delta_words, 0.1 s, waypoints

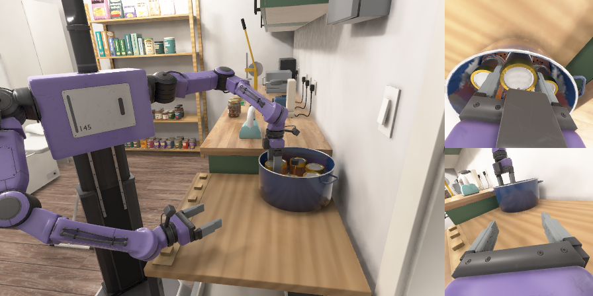R -67 497 686, 81 0 58, 58 1 -81, 92. L 185 451 933, 0 100 0, -9 0 100, 71. Base. Camera 586, -2 36 93, 100 5 0

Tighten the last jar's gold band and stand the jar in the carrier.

R right 0 tipaway 0 L left 1 down 26 close 10 B500500500
